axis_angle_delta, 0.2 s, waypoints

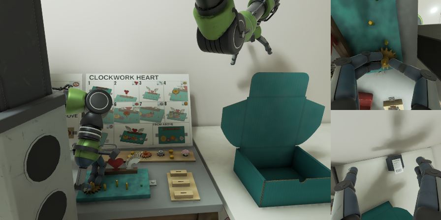R 730 -423 348, 56 -20 -81, 21 -91 37, 126, tips 0 -75 146, 12 74 147, -12 74 147. L 149 -12 21, 0 -1 -100, -100 -7 0, 13, tips 0 15 128, 12 -15 130, -12 -15 130. Base. Camera -356 -356 463, 91 24 -33, 27 -96 3

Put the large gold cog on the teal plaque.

right position: 0.0 0.0 0.0
left position: 0.0 0.0 1.1; gripper: 1.4; thumb: 0.0 0.2 0.1; index: 0.0 0.1 0.0; middle: 0.0 0.1 0.0
base: 0.0 0.0 0.0
